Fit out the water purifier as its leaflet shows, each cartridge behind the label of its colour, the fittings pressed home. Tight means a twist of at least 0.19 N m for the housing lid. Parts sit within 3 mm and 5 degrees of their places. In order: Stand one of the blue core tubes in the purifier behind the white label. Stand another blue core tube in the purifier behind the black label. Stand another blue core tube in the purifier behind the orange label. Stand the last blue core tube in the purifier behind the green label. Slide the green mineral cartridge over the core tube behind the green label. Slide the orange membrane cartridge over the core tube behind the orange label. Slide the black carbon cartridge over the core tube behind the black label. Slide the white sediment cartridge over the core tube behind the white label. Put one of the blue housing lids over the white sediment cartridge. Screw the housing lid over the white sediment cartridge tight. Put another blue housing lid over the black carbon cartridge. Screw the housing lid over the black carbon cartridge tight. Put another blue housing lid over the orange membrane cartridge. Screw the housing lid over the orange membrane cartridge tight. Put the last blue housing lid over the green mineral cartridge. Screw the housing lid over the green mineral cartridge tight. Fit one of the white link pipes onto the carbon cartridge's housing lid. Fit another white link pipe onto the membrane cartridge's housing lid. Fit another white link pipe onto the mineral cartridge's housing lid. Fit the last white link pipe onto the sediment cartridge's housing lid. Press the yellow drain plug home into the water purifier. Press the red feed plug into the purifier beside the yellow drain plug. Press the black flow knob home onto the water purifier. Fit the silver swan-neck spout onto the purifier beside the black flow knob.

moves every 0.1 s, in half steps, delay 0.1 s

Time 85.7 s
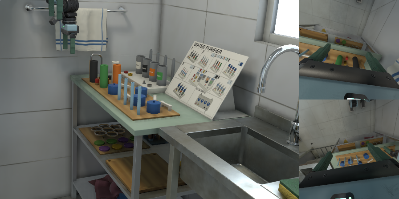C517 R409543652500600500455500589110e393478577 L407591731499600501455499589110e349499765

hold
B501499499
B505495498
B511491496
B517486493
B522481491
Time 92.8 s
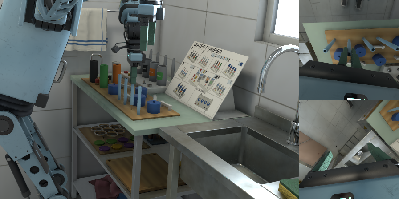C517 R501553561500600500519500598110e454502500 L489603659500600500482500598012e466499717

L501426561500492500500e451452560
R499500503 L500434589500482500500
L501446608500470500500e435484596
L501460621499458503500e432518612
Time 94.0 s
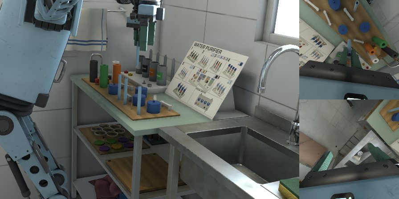C517 R501553561500600500519500598110e454502500 L491576729500600500409500542012e423507768

L503476626500438500500e456516520
L503478626500438500500e464520517
L503476626502440499500
L503476626502442499500
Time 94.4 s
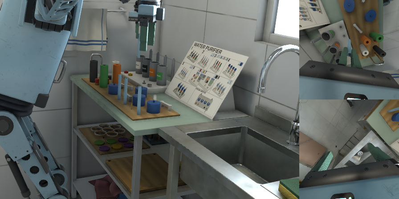C517 R501553561500600500519500598110e454502500 L492571756500600499400500497012e415511771

L502478625500442500500
L504480624500444500500
L504484624503448501500
L505492619503458501500
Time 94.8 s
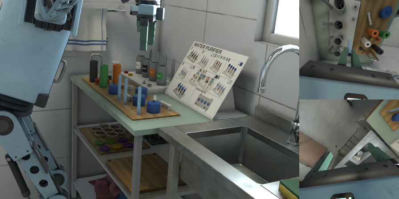C517 R501553561500600500519500598110e454502500 L493567784500600499411500455012e417512771

L505502613502466499500e548502485
L506518598502476499500
L505536579504488499500
L504548552502496499500
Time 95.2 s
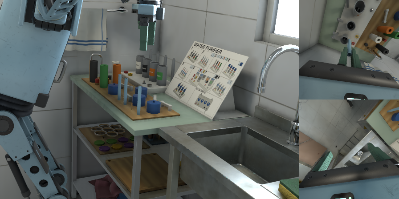C517 R501553561500600500519500598110e454502500 L494569807500600499424499435012e428516768

L504548524502500499500
L504536505
L504520499
L502508499
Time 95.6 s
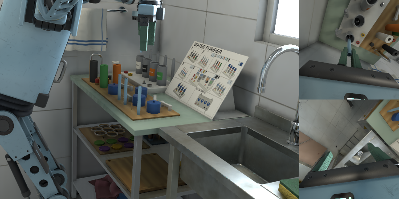C517 R501553561500600500519500598110e454502500 L494577812500600500424500435012e430520767

L502504499
hold
hold
hold
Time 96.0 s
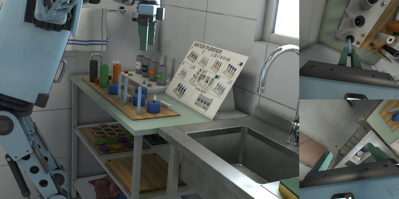C517 R501553561500600500519500598110e454502500 L494578811500600500424500435012e430520767

L503514497501500502500
L504528492
L504536492501500502500
L501536497
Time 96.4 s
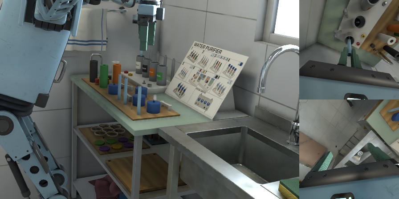C517 R501553561500600500519500598110e454502500 L495583810499600501424500435012e431522768

L500530500
L500522500
L500514500
L500508500
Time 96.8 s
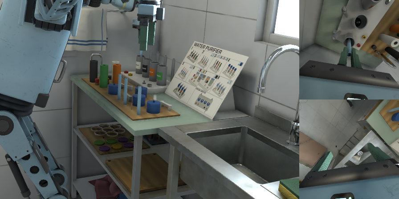C517 R501553561500600500519500598110e454502500 L495588810499600501424500435012e431524768

L500508500
hold
L500508500
hold
L500506500
L500496500500500500500
L500482500
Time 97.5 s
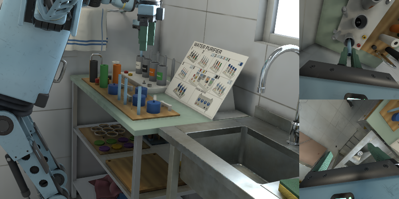C517 R501553561500600500519500598110e454502500 L495588810499600501424500435012e431524768

L500462500
L499454498
L499462498
L500474500
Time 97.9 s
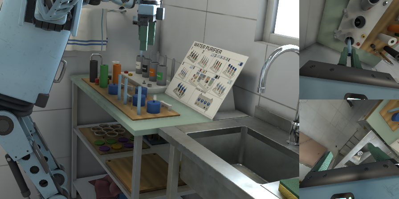C517 R501553561500600500519500598110e454502500 L495580810499600501424500435012e430520768

L499486503498500501500
L497494503497498499500
hold
L500500500499500498500
